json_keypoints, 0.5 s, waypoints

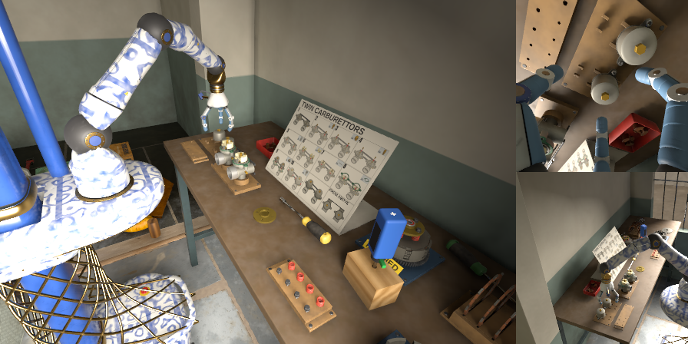R 535 237 948, 0 0 -100, 100 -2 0, 97, tips 0 -61 147, 48 27 147, -46 27 146. Base. Camera 102 -829 1410, 44 73 -52, 86 -50 2
{"arm": {"points": [535.5, 237.2, 1068.2, 476.8, 238.1, 948.2, 594.0, 236.2, 948.1], "thumb": [0.0, -61.3, 146.6], "index": [47.8, 27.5, 146.7], "middle": [-46.3, 26.7, 146.4]}, "base": [0.0, 0.0, 0.000]}

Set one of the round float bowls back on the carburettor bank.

{"arm": {"points": [558.7, 206.1, 1040.3, 509.4, 206.5, 920.4, 607.5, 205.8, 920.3], "thumb": [0.0, -54.6, 146.6], "index": [38.0, 21.9, 146.8], "middle": [-36.3, 21.7, 146.4]}, "base": [-0.1, 0.2, 0.000]}
